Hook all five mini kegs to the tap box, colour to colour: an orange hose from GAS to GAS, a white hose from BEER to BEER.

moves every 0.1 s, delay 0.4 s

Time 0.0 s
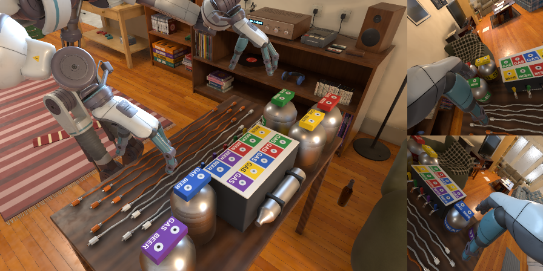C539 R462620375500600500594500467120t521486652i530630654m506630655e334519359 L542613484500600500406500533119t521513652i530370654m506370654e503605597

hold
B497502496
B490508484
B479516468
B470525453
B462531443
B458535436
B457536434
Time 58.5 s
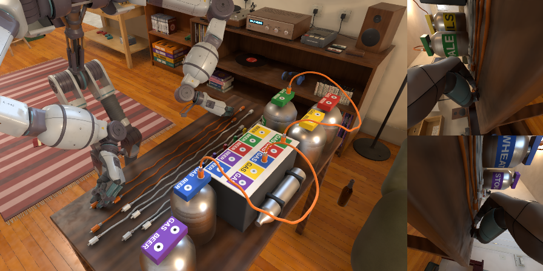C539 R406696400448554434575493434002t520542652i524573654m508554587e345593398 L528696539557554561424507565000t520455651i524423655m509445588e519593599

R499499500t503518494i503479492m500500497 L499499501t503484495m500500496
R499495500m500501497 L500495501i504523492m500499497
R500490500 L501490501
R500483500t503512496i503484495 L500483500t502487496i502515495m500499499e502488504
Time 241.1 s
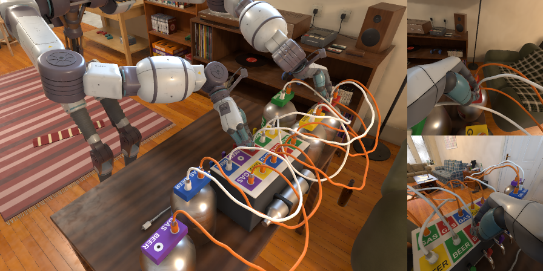C539 R536650421554583485485492401000t522545652i525574655m509556578e405590421 L615639474548581466449495414000t519455652i526428654m509444578e517565560

R501507498t501514496i502484495 L502508499501500501500t507470487i504530486m500501502
R500503498500500500500t500499500i500501500e499497497 L501503500500500500500t504493497i500507496m500501507
R500499498e499494497 L500499500t503513501i497488500m500503510
R500497499 L499497500t504517501i497483501m500501508e500493501
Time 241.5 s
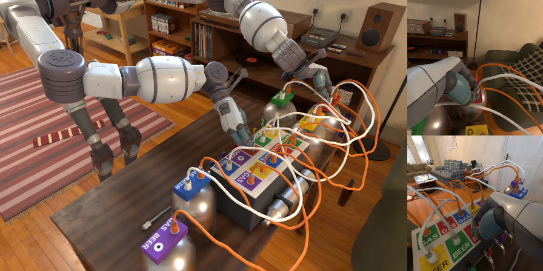C539 R536650421554583485485492401000t522545652i525574655m509556578e404590421 L615639474548581466449495414000t519455652i526428654m509444578e517565560

R499494499t500501500i500500499 L499493500t503518501i496481502
R495491501t501500499i500502499 L496492503t501509500i497485501m500500503
R490490502t500496499i499506499m500499503 L492493506t500502500i498491500m500500503
R486488504t500491499i498508500m500500507 L488489509m500500503
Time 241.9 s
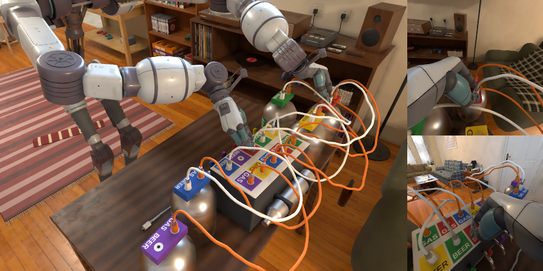C539 R536650421554583485485492401004t522542653i525575656m509556578e403589420 L615638474548581466449495414012t521465653i524420654m509446588e518563562

R482485505t499488500i498509500m500500507 L484483510t499499500i500501500m500499503
R477480505500500501500t499489501i498508500m500500508e485487487 L481476512t499499500i501505500
R471477503499499502500m500501504e481484484 L480471514501502500500t499499500i501506500e503477527
R463480500497497507500m500500503e477482483 L480464516504508500500m500500501e502472534
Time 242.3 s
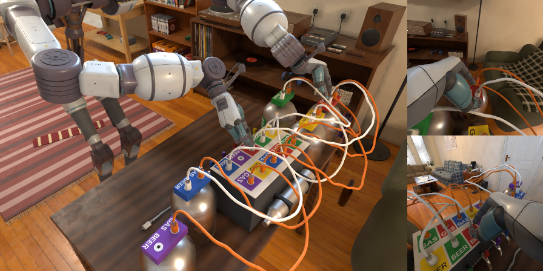C539 R532645422554583485485492401010t522538652i524581655m509555582e401586417 L613633476549581466449495414028t522474653i521405655m509446592e519560567

R457487496496495513500m500500503e475481482 L480462518507513501500e501472540
R456492493495494516500e476480483 L481462521508516501500e499474544
R458499492494493517500m500500502e477482485 L482469524509517501500i500501500e498479546
R461502491494493517500m500500502e480483488 L484477527509518500500t499500500m500500499e497484548
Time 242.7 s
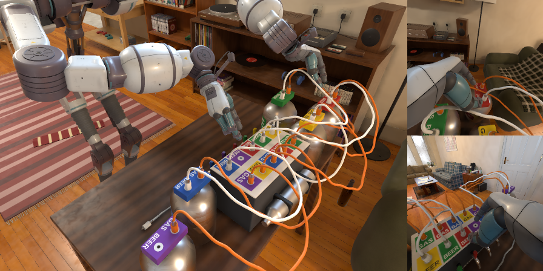C539 R521636423552584484487489401025t521528653i522589655m509555589e393580411 L605621482547581466445497417024t522472653i522410655m509445594e521550578

R464503490494493518500 L486487530509518500500e495489550
R466505490494493518500 L488500532509517501500e495497548
R468505490494493517500 L490508531509517501500e494500545
R468510490495493518500 L490519529509518501500t501500500e494506542
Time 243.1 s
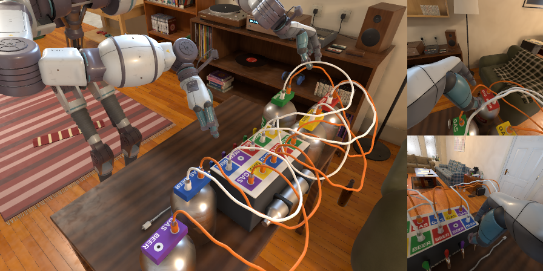C539 R502633420534592481500480402025t521527653i522589655m509555592e383572405 L597607491539585466427507432024t521472653i522411655m509446594e520541597

R472506488494494517500 L492518525508518500500e493505539
R472509489494494517500 L492525523509518501500
R472511488494493517500 L493528521509517501500
R473511487494493517500 L494528519508517501500
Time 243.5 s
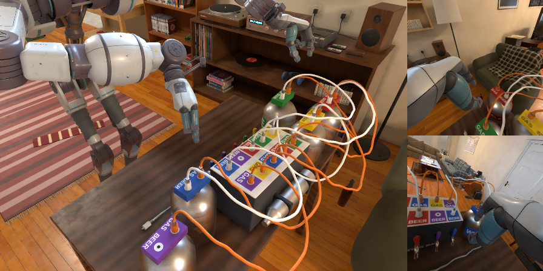C539 R488635416513596476516474405025t521527653i522589655m509555593e376567402 L592609504531590468412514454024t521472653i522411655m509446593e518540616

R474513487494493517500 L494530517508518501500
R475513486494494516500e494492498 L495531515509518500500e495519523
R476514485494494516500e495492498 L495531514509517500500
R477516484494493517500e497494499 L495532513508517500500
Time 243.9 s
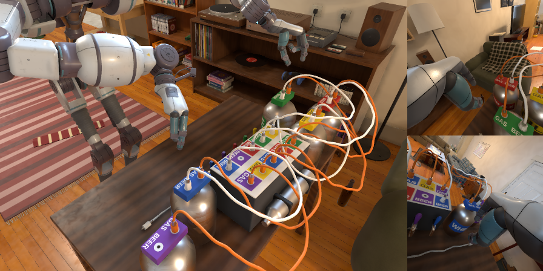C539 R475639411493594468532472409025t521527653i522589655m509555593e372563401 L588619513523594473404518480024t522472653i522411655m509446593e516544628

R477518483494493517500e497497499 L495532511508518501500
R479519481494493516500e497498499 L495533510509518501500e496515511
R480523480495494516500e499501500 L495535509509517501500e498518509
R483526478494494517500e502503501 L495539509508517500500e500514506
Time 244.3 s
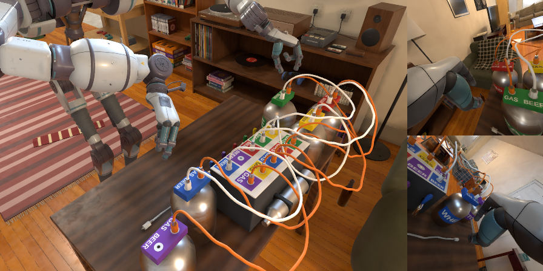C539 R464645405474587458547474416025t521527653i522589655m509555593e370561400 L586632519517597481402519507024t522472653i522411655m509446593e514551636

R486528477494493517500e506505502 L496539507508517500500
R490532476494493516500e509508503 L497542506508517501500e501514498
R495534475495493515500e512511504 L497543505508517501500e502517496
R500536477495494513500e516514506 L497543504507515500500e504514493
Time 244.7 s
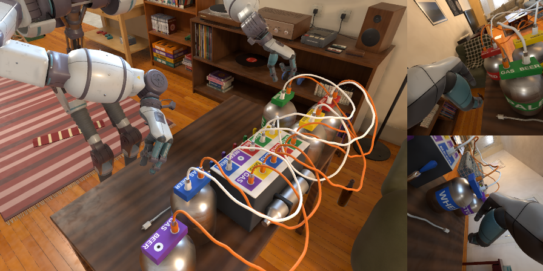C539 R455653396459576449560480423025t521527653i522589655m509555593e369560400 L584646524513599490407516534024t522472653i522411655m509446593e513556639

R503535480496495511500e512523505 L498540502506513500500
R504532485497496508500e506529504 L499535501504509500500
R504528489498497505500e505527504 L499530501503505501500
R503523494e505519504 L498524501502502500500
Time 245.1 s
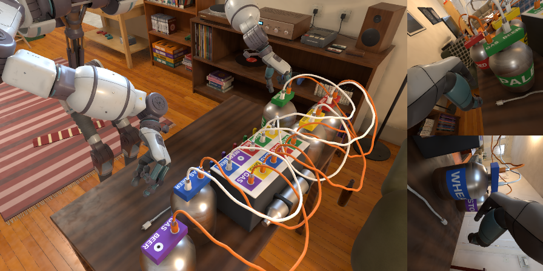C539 R451666386449561439571489430025t521527653i522589655m509555593e375565401 L582664526511599498418510556024t522472653i522411655m509446593e514561637

R502517497e504512503 L500518500500501500500
R501509499 L500510500
R501503500500500500500
hold
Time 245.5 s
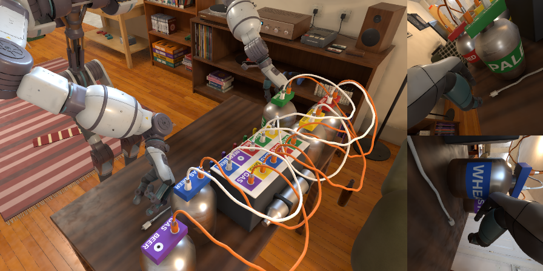C539 R453678380446554435574493433025t521527653i522589655m509555593e378575403 L582677527511599503423507564024t522472653i522411655m509446593e516564632

hold
R498500499503499497500t500502500i500499500
R498499497506499494500t501505500i501495500
R496498495509499492500i501492500
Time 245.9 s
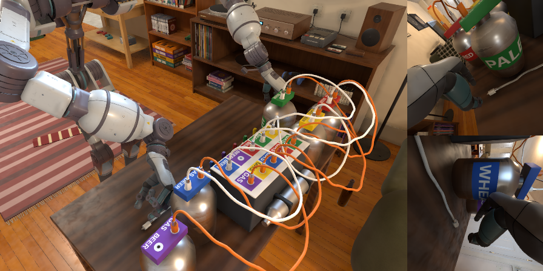C539 R453680380447554435574493433025t521527653i522589655m509555593e379577404 L582679527511599502424507564024t522472653i522411655m509446593e516566632

R495498494511499491500t500504500i500495500
R495497492513499489500t500504500i500495500e465491488
R495497492514499488500e462491488
R495497492514499488500t500504500i500497500e461493489
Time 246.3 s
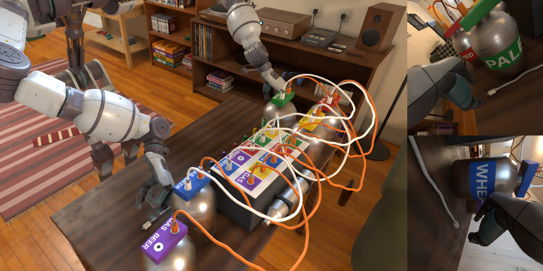C539 R453680379451562439574493433019t522531653i523585655m509555593e372575401 L582679527511599502424507564024t522472653i522411655m509446593e516566632

R494500493513499489500t500503499i500496499e462497491
R495498493511499490500t501514496i502486496m500499497e468498494
R496498494509499491500t500501500i500500501m500499500e473499496 L500500500
R497499496507499493500t500505499i500496499m500500499e479499497
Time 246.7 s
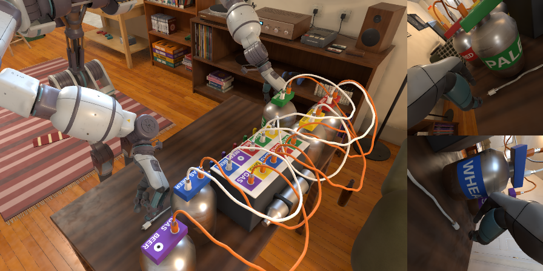C539 R451680377463579452574493433013t522535653i523580655m509555593e358572397 L582679527511599502424507564024t522472653i522411655m509446593e516566632

R498500497505499495500t499493502i499507502m500500502
Rt499496502
R500500499501500499500
Rt500499500
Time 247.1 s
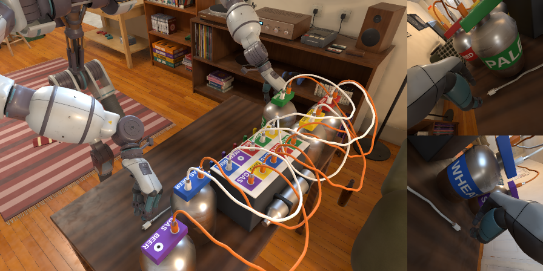C539 R450679375474589462574493433003t522541652i524574654m509554592e346572395 L582679527511599502424507564024t522472653i522411655m509446593e516566632

hold
R500503501 L499502498t500498500i500502500
R506515507 L492515485501502500500t499495500i500505500
R511527513501501501500 L487528474501503500500t500495500
R510532510e520515504 L490532478t500496500i501505500
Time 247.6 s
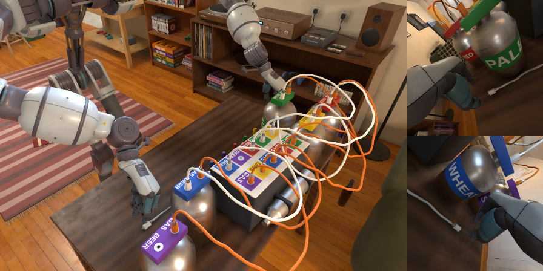C539 R450679375477590464574493433009t521537653i523578655m509554593e344572395 L582679527511599502424507564024t522472653i522411655m509446593e516566632

R505526503 L497526490500501500500t500496500i501505500
R501518501 L499518499t500496500i501505500
R499512501 L498513501t500500499i500501500
R499510501 L499510501t501491498i501510498m500500498
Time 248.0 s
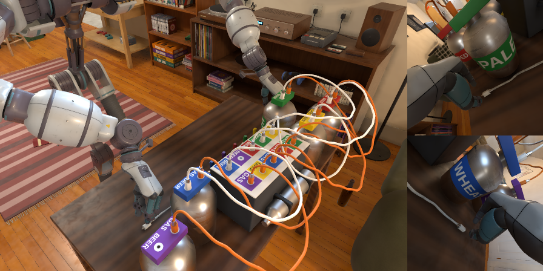C539 R453687378476591465574494433009t521537653i523578655m509554593e350577396 L578687521511599503425506566017t521468653i523416655m509446593e518571625

R500509500 L500510500t500499500i500501500m499500500
R500507499 Lt500497500i500504499m500500499
R500507499t502500501 Lt502488497i502512496m500500497
Rt503499501 Lt500501501i499497501m500500501
